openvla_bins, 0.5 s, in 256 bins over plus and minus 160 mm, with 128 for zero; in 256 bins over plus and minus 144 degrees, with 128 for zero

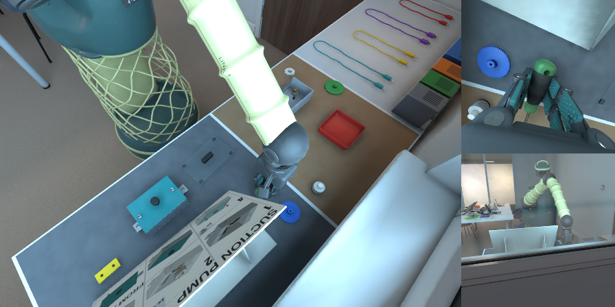R 106 86 641, 1 46 89, -71 -62 33, 32. Camera 645, -1 -46 -89

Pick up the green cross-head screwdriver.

110 97 91 127 127 128 50
